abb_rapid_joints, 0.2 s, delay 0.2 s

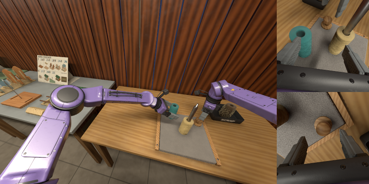R joints 120 48 50 77 85 95 -67, 583 -364 136, 0 0 -100, 85 -52 0, 73. L joints 111 13 60 86 -14 -19 132, 555 -156 175, 20 -82 -54, -97 -23 0, 94. Torso joints 614. Base. Camera 136 7 624, 79 11 -61, 13 -99 0
T_ROB_R: MoveAbsJ [119.7,48.0,50.2,76.7,84.7,94.5,-67.3], vmax, fine, tool0;
T_ROB_R: g_MoveTo 73.0;
T_ROB_L: MoveAbsJ [111.1,12.8,59.9,85.5,-14.5,-18.8,131.8], vmax, fine, tool0;
T_ROB_L: g_MoveTo 94.0;
Set_torso [614.3];
Set_base [0.0,0.0,0.0];

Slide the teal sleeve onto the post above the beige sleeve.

T_ROB_L: MoveAbsJ [111.0,12.6,57.5,79.9,-12.5,-19.0,132.7], vmax, fine, tool0;
